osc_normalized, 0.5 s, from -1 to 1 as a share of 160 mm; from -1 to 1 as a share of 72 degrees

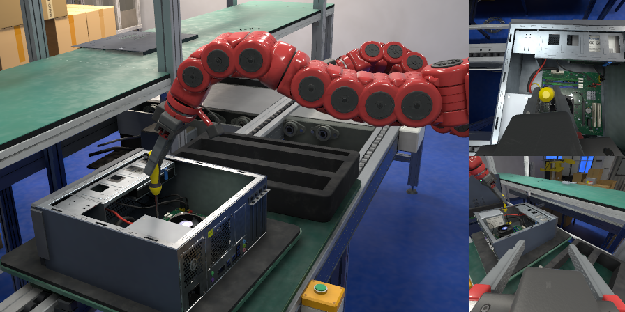R 703 -182 1127, 70 64 -32, 67 -74 -4, 80. L 831 276 1079, 47 4 -88, 8 -100 0, 23. Camera 238 1120 1518, 40 -83 -38, -90 -43 -1

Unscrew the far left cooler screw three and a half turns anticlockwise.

[0.000, 0.001, 0.001, 0.000, 0.000, 0.000, -1.00, -0.058, -0.009, 0.001, 0.017, -0.034, -0.355, 1.00]
